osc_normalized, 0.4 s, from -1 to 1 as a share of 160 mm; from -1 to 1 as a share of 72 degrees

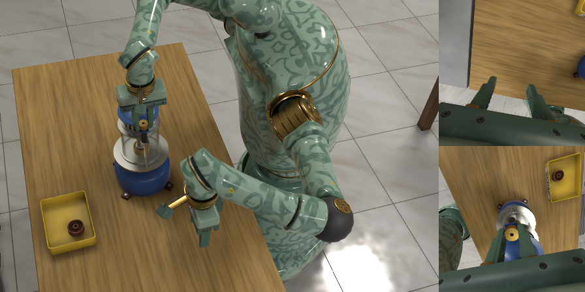R 486 120 294, 0 0 -100, 100 3 0, 22. L 428 442 270, 0 -1 -100, 2 -100 1, 55. Base. Camera 637 1118 1361, -22 -62 -75, -96 28 5

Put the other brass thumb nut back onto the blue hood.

[0.000, 0.000, 0.000, 0.001, 0.000, -0.484, 0.36, 0.000, 0.000, 0.000, 0.000, 0.000, 0.000, -0.01, 0.000, 0.000, 0.000]
